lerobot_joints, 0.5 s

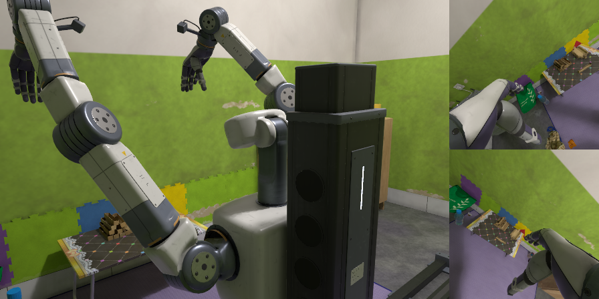R joints 160 -1 -111 31 -55 108 -149, 448 -48 973, 0 0 -100, 100 0 0, 96, tips 15 -12 123, 21 106 124, 4 106 125, -13 107 122, -28 104 102. L joints 159 27 -126 27 120 -106 -5, 476 396 956, 0 0 -100, -100 0 0, 96, tips 16 11 123, 21 -106 124, 4 -106 125, -13 -107 122, -28 -104 102. Torso joints 104. Base. Camera -452 538 966, 77 -61 -19, -62 -78 -3
{"right_j1.pos": 159.6, "right_j2.pos": -0.5, "right_j3.pos": -111.2, "right_j4.pos": 31.0, "right_j5.pos": -55.3, "right_j6.pos": 107.6, "right_j7.pos": -149.2, "right_grip.pos": 100, "right_thumb_x.pos": 14.9, "right_thumb_y.pos": -12.0, "right_thumb_z.pos": 123.1, "right_index_x.pos": 21.1, "right_index_y.pos": 105.6, "right_index_z.pos": 124.2, "right_middle_x.pos": 3.9, "right_middle_y.pos": 106.3, "right_middle_z.pos": 125.3, "right_ring_x.pos": -12.5, "right_ring_y.pos": 106.7, "right_ring_z.pos": 121.6, "right_little_x.pos": -28.1, "right_little_y.pos": 104.4, "right_little_z.pos": 102.2, "left_j1.pos": 159.1, "left_j2.pos": 27.4, "left_j3.pos": -126.3, "left_j4.pos": 27.1, "left_j5.pos": 120.4, "left_j6.pos": -106.4, "left_j7.pos": -5.0, "left_grip.pos": 100, "left_thumb_x.pos": 16.2, "left_thumb_y.pos": 11.0, "left_thumb_z.pos": 123.4, "left_index_x.pos": 21.1, "left_index_y.pos": -105.8, "left_index_z.pos": 124.2, "left_middle_x.pos": 4.0, "left_middle_y.pos": -106.3, "left_middle_z.pos": 125.3, "left_ring_x.pos": -12.5, "left_ring_y.pos": -106.9, "left_ring_z.pos": 121.5, "left_little_x.pos": -28.1, "left_little_y.pos": -104.4, "left_little_z.pos": 102.2, "t1.pos": 104.3, "forward.pos": 0.0, "left.pos": 0.0, "turn_left.pos": 0.0}

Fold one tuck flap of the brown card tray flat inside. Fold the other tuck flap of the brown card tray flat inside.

{"right_j1.pos": 159.6, "right_j2.pos": -0.5, "right_j3.pos": -111.2, "right_j4.pos": 31.0, "right_j5.pos": -55.3, "right_j6.pos": 107.6, "right_j7.pos": -149.2, "right_grip.pos": 100, "right_thumb_x.pos": 14.9, "right_thumb_y.pos": -12.0, "right_thumb_z.pos": 123.1, "right_index_x.pos": 21.1, "right_index_y.pos": 105.6, "right_index_z.pos": 124.3, "right_middle_x.pos": 3.9, "right_middle_y.pos": 106.3, "right_middle_z.pos": 125.3, "right_ring_x.pos": -12.6, "right_ring_y.pos": 106.7, "right_ring_z.pos": 121.6, "right_little_x.pos": -28.1, "right_little_y.pos": 104.3, "right_little_z.pos": 102.2, "left_j1.pos": 159.1, "left_j2.pos": 27.4, "left_j3.pos": -126.3, "left_j4.pos": 27.0, "left_j5.pos": 120.4, "left_j6.pos": -106.4, "left_j7.pos": -5.0, "left_grip.pos": 30, "left_thumb_x.pos": 59.7, "left_thumb_y.pos": -101.5, "left_thumb_z.pos": 76.2, "left_index_x.pos": 26.8, "left_index_y.pos": -142.8, "left_index_z.pos": 97.5, "left_middle_x.pos": 3.9, "left_middle_y.pos": -148.7, "left_middle_z.pos": 106.8, "left_ring_x.pos": -17.5, "left_ring_y.pos": -142.5, "left_ring_z.pos": 99.4, "left_little_x.pos": -40.1, "left_little_y.pos": -123.5, "left_little_z.pos": 84.5, "t1.pos": 104.3, "forward.pos": 0.0, "left.pos": -0.1, "turn_left.pos": 0.0}
